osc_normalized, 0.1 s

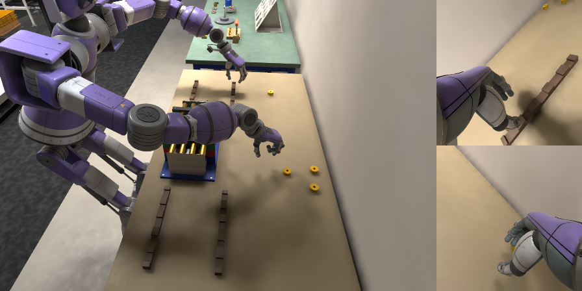R 680 -94 81, 1 0 -100, 94 35 1, 42, tips 15 18 124, 24 76 126, 6 75 125, -10 40 66. L 549 421 79, 0 0 -100, -94 34 0, 42, tips 15 -18 124, 24 -75 125, 6 -75 126, -10 -40 66. Base. Camera 568 -823 784, -6 73 -68, 100 8 0

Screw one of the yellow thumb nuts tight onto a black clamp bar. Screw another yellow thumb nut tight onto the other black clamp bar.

[0.000, 0.000, 0.000, 0.000, 0.000, 0.000, 0.12, 0.000, 0.000, 0.000, 0.000, 0.000, 0.000, 0.000, 0.000, 0.000, 0.000, 0.000, 0.000, 0.000, 0.000, 0.000, 0.000, 0.000, 0.000, 0.12, 0.000, 0.000, 0.000, 0.000, 0.000, 0.000, 0.000, 0.000, 0.000, 0.000, 0.000, 0.000, 0.142, -0.006, 0.001]
